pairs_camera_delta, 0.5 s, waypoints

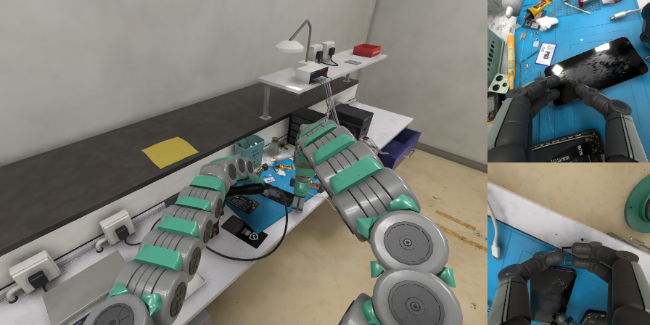R 221 179 1030, 0 82 58, -34 54 -77, 9, tips 0 -15 130, 12 12 131, -12 11 131. L 84 112 1085, 42 37 83, 56 61 -56, 23, tips 0 19 144, 12 -21 147, -12 -21 146. Camera 748, 0 -82 -58

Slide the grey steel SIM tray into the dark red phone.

R: position x=-4 y=+1 z=+5 grip=-9 thumb thumb_x=+0 thumb_y=+7 thumb_z=-4 index index_x=+0 index_y=-5 index_z=-2 middle middle_x=+0 middle_y=-6 middle_z=-3 | L: position x=-1 y=+10 z=+7 rotation rx=-0.5 ry=-0.1 rz=+0.4 grip=+4 thumb thumb_x=+0 thumb_y=+4 thumb_z=+2 index index_x=+0 index_y=+0 index_z=+0 middle middle_x=+0 middle_y=+1 middle_z=+1
